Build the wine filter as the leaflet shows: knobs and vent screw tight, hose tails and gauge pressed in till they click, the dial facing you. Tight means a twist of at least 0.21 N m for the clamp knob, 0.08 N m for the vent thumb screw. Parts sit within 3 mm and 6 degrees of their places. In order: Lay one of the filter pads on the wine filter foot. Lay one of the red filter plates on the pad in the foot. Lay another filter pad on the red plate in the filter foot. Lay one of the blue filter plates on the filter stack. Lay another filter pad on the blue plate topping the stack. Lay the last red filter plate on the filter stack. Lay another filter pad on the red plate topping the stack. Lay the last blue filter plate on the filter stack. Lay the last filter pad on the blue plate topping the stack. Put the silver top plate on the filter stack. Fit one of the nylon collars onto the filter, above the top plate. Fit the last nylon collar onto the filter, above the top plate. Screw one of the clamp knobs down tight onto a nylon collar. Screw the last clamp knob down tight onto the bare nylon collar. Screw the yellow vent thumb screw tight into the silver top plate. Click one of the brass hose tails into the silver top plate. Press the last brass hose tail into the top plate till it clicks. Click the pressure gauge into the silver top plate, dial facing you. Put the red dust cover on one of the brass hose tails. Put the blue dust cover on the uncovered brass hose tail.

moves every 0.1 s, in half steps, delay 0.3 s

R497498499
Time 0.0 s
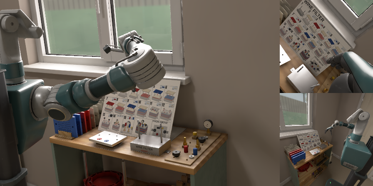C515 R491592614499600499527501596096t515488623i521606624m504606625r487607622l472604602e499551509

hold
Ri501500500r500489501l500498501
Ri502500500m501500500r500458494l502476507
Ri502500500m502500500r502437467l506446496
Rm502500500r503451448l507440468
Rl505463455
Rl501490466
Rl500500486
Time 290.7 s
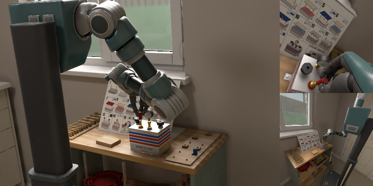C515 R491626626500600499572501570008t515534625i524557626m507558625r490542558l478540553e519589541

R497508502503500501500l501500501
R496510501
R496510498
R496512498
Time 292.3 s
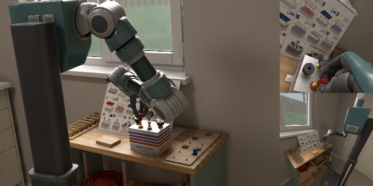C515 R490629627498600502572500569009t515534625i525556626m506558625r490542559l479541554e518590539

R497498499
R497498499
hold
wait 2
R496504498501498497500
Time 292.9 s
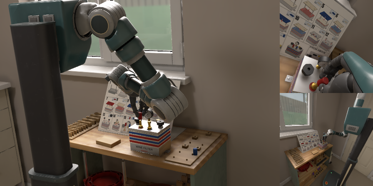C515 R490627627498600502572500569009t515534625i525556626m506558625r490542559l479541554e518590540

R496508498499498496500
R498510497
R496508498
R496508498
R497510499
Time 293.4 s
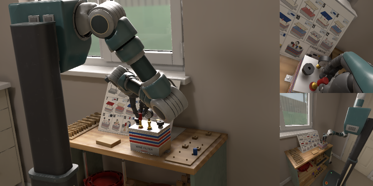C515 R490628627500600502572499570009t515534625i525556626m506558625r490542559l479541554e518590540

R497510499
R497510499
R499510498
R499510498
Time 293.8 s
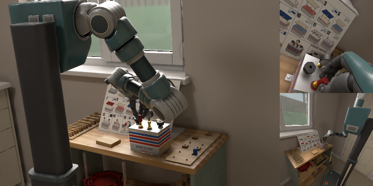C515 R490630627500600502572499570009t515534625i525556626m506558625r490542559l479541554e517590539

R497508499
R497508499
R497510499
R499510498
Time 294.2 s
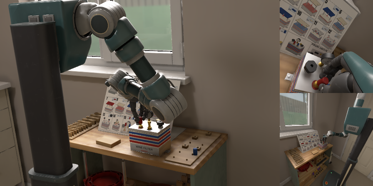C515 R490633627500600502572499570009t515534625i525556626m506558625r490542559l479541554e517590539

R497508499
R497504499
hold
hold
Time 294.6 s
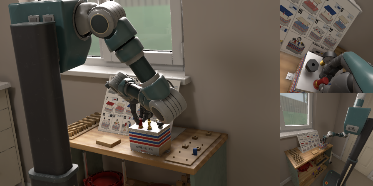C515 R490635627500600502572499569009t515534625i525556626m506558625r490542559l479541554e517591538

Rt501503499i499498499m500499499
R497498499t500499500i500499500m500499500
Ri500501500m500501500
R497496499t500499500i500502500m500502500
Rt500498500i500503500m500503500
R499492498t500497500i500503500m500503500
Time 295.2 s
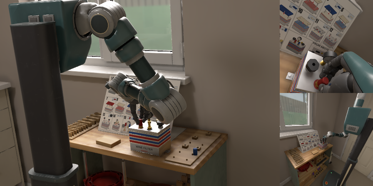C515 R490635627500600502572499569010t515533625i525557626m506558625r490542559l479541554e516591538

R506480494t500495500i500508500m500506500r500500502l500500502
R518468488t500497500i499506500r500498503
R553468472500498500500r500498504e553462468
R588478456500496500500r500498503l500500502e577438442
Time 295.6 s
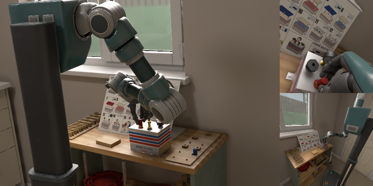C515 R490634627500600502572499570015t514530625i525560626m506561625r490542559l479541554e517591538

R611498446500496500500r500500502e580420426
R614518444498496501500r500500502l500500502
R610542449497496499500m501500500
R603562454499496498500
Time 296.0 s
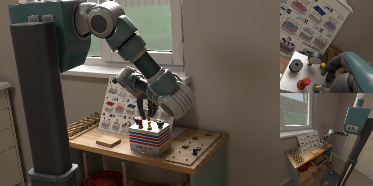C515 R501629622500600502571499570024t514527625i524566626m506566625r490540564l479540556e526583532

R596576461500496500500l500499501
R592582466500496500500
R582576472500496500500e509482492
R569564478499496498500l501499501
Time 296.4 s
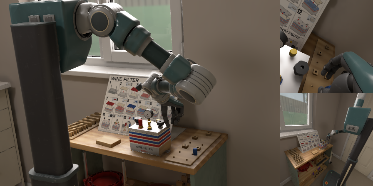C515 R525637611500600500569500572024t514527625i524566626m506566625r490540565l478540558e538568518

R543548486
R516536492
R501518497
hold
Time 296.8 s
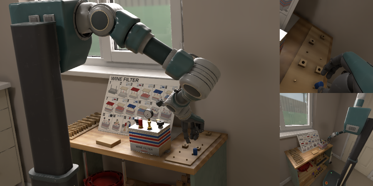C515 R544653605499600500567501575024t514527625i524566626m507566625r490540566l478539559e540564516

hold
hold
hold
R497504499
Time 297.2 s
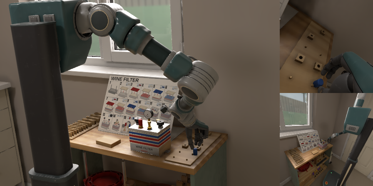C515 R546658604500600500567500575024t514527625i524566626m507566625r490540566l479539560e539566516

R497512499500498500500
R497518499
R497520499
R497516499
R497512499500500500500
hold
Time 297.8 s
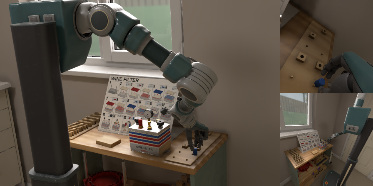C515 R546660604499600500566501575024t514527625i524566626m507566625r490540566l479539560e538567516

hold
hold
hold
R499498498500498500500t501504499i500496499m500498500
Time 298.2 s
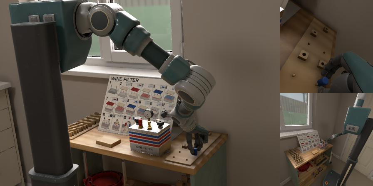C515 R546663605499600500566501575024t514527625i524566626m507566625r490540566l479539560e536569517

Rt501506499i500494499m500495500
Rt500506500i500494500
Rm500495500
Rt500503500i500496500m500495500
Rt500499500i500494500m500495500
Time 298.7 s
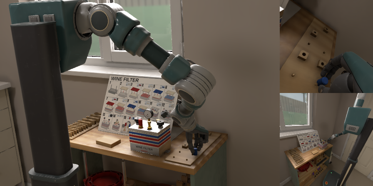C515 R546663604499600500565501576016t515531624i524561625m507563625r490540566l479539560e537569517

R497500499t500501500i500498500m500499500
R497500499500502500500t501507498i499499499m499499499l500500499
Rt501510498i499499499m499499499r500500497l500500497
Rt501507498m500498499
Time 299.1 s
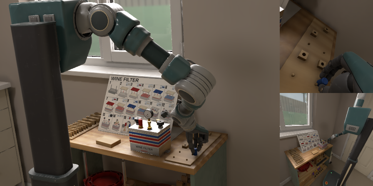C515 R546663605499600500565501576011t515532625i524557626m507558626r490540566l479539560e537569517

Rt500505499i500497499m500497499r500500497l501500497
Rt500504499r500501498l500501498
R497496499
R496484501
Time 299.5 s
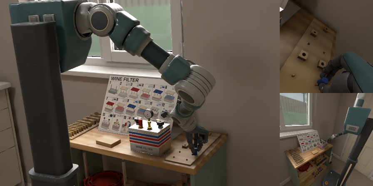C515 R546663605499600500566501575009t515535624i524558626m506559625r490540563l479539557e536569517

R489466502r499501499
R467446508500494500500
R444432513500488500500
R428418514500482500500e524464496
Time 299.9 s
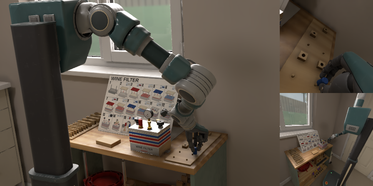C515 R546661605499600500566501575009t515534624i524557625m506558625r490541561l479540555e537568517

R419408512500480500500t501505499i499497499l500500499e525462498
R412408515500478500500t501506498r500501499e519472504
R404414522500478500500t501507498i499496499m500497499r500501498l501501499e510490512
R399428533500478500500l501501499
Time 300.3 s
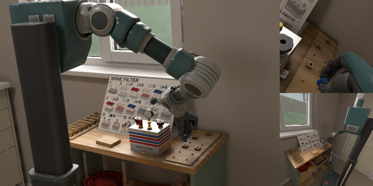C515 R534646607499600500558501581009t515534624i524557625m506558625r490541561l478540555e541563515

R397444544500478500500
R408460549500482500500t500505499i499497499l500500499
R423474546500486500500m500498499
R450494530500492500500t500504499l500500501
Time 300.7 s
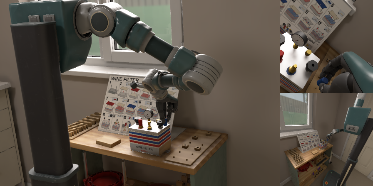C515 R514629612500600500544500590008t515535624i524557625m506558625r490542559l479541554e542561518

R476512514500496500500r500500501
R491512504
hold
hold
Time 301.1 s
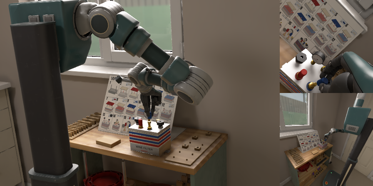C515 R500625621500600500536500593008t515535624i524557625m506558625r490542559l478541554e537572528

R497500499
R499502498503500501500
R498506497504500499500
R498508497
R498510497503500501500
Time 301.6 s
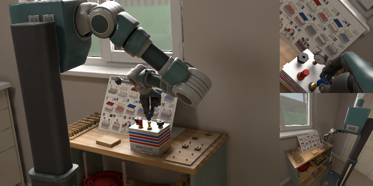C515 R500626621500600500536500593008t515534624i524557625m506558625r490542560l478541554e536573528

R496510498
R499510498
R497510499
R497510499
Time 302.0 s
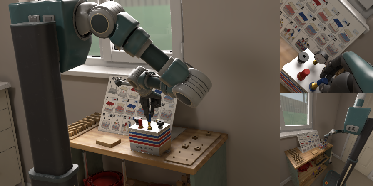C515 R500628621500600502536498593008t515534624i524557625m506558625r490542560l478541554e535573527

R497510499
R497510499
R497510499
R497510499
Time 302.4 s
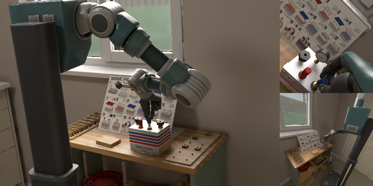C515 R500631621499600503536498593009t514534624i524557625m506558625r490542560l478541554e535574526

R497508499
R497508499e504496502
R499510498
R499508498
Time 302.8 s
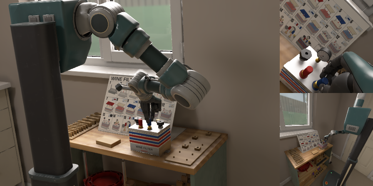C515 R500633621499600503536498593009t514534625i524557625m506558625r490542560l478541554e534575526

hold
hold
Rt501505499i500498500m500499500
R497498499t500502500i500499500
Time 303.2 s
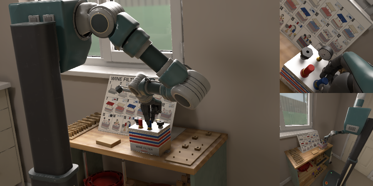C515 R500635621499600503536498593009t514533625i524557625m506558625r490542560l478541554e534575526

Rt500499500i500501500m500501500
R497498499t500498500
R497496499t500498500i500502500m500502500
R497492499t500497500i500503500m500503500
R499480498t500495500i500507500m500506500r500500501l500500501
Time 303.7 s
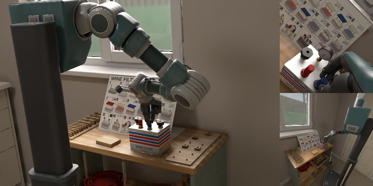C515 R500635621499600503536498593012t514532625i524558626m506559626r490542560l478541554e534575526

R501466494t501491500i500511500m500510500r500499503l500500502
R516464473t501490500i500512500m500512500r500498503
R534470446499500498500m500508500r500498503l500500502
R548472423497500499500r500499503
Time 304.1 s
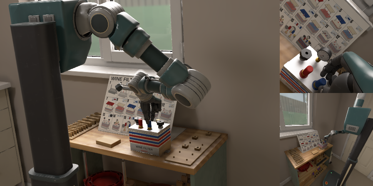C515 R500632620500600502536498593021t514528625i524564626m506564626r490542561l478541555e535574526

R553468417l500500501
R547470426497500499500l501500501
R534476439
R522484457r500500501
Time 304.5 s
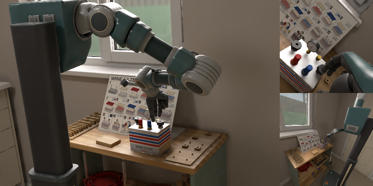C515 R508625608500600502536499593039t515520625i524574626m506574626r490540565l478541557e542562518

R515488471l500499501
R507494486
hold
hold
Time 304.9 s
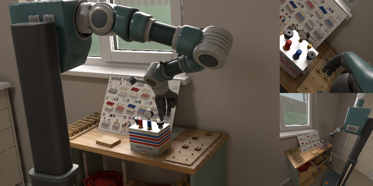C515 R516620596500600500536500593040t515519625i524574626m506574626r490540566l479541558e549540511

Rl501499501
hold
hold
hold
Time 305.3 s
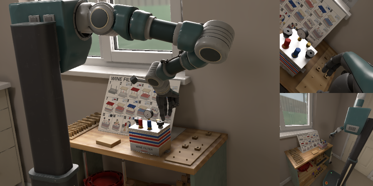C515 R517620595500600500536500593040t515519625i524574626m506574626r490540566l478540559e550536510

hold
hold
hold
hold
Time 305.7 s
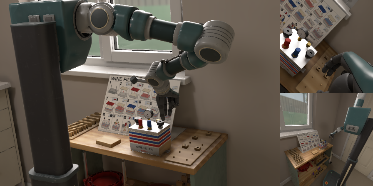C515 R517620595500600500536500593040t515519625i524574626m506574626r490540566l479539560e550536510

hold
hold
hold
hold
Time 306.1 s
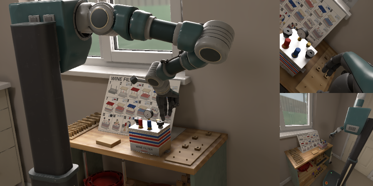C515 R517620595500600500536500593040t515519625i524574626m506574626r490540566l479539560e550536510

done
